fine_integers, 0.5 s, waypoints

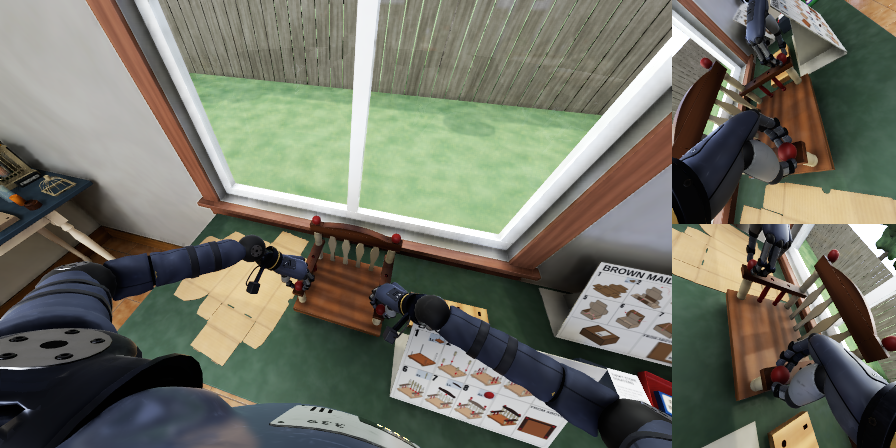R 409 -52 177, 0 0 -100, 67 75 0, 23, tips 15 29 124, 24 67 125, 6 66 124, -10 43 56, -22 42 51. L 421 222 177, 0 1 -100, -27 96 1, 23, tips 15 -28 124, 24 -66 125, 6 -66 125, -10 -43 56, -22 -42 51. Base. Head 14 49. Camera 125 19 878, 63 16 -76, 25 -97 0
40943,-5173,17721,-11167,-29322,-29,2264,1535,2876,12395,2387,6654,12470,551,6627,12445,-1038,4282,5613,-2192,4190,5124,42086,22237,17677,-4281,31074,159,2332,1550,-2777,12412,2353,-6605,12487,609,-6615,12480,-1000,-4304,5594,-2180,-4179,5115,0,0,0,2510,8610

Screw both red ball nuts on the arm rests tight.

41229,-5169,17728,-24125,-20154,-33,758,1666,4250,11993,2289,6132,12368,553,6135,12256,-1051,4245,5610,-2127,4127,5140,42049,21995,17719,11205,29332,24,801,1509,-3904,12140,2342,-6218,12426,608,-6154,12277,-1000,-4254,5742,-2126,-4189,5155,3,0,0,2526,8608
